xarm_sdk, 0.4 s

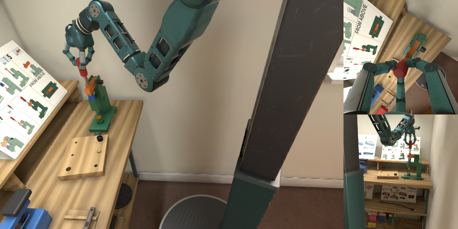R 592 -82 1155, 33 4 -94, -88 -34 -32, 23, tips 0 -18 151, 19 11 151, -18 10 151. Base. Camera -69 479 1543, 33 -69 -65, -91 -41 -4
arm.set_servo_cartesian([592.4, -81.6, 1154.9, -161.2, -4.6, -70.6])
arm.set_gripper_position(133)
arm.move_thumb(0.0, -17.9, 151.0)
arm.move_index(18.5, 10.7, 150.6)
arm.move_middle(-17.6, 10.2, 150.5)
base.move(0.0, 0.0, 0.0)

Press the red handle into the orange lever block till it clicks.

arm.set_servo_cartesian([591.6, -81.5, 1132.1, -163.3, -3.7, -70.3])
arm.set_gripper_position(122)
arm.move_thumb(0.0, 13.0, 132.0)
arm.move_index(-18.6, -10.4, 121.1)
arm.move_middle(20.1, -11.7, 120.2)
